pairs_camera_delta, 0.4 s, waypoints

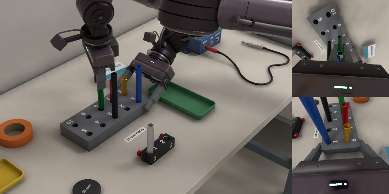R -36 2 1235, -56 80 -23, -76 -38 53, 100. L -110 -38 1113, -2 71 71, -34 -67 66, 14. Camera 728, 2 -82 -57

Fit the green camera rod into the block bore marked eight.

R: position x=+0 y=-1 z=-1 rotation rx=-0.1 ry=+0.0 rz=+0.1 grip=-10 | L: position x=+0 y=+2 z=+4 rotation rx=-4.0 ry=+0.1 rz=-0.2 grip=-14
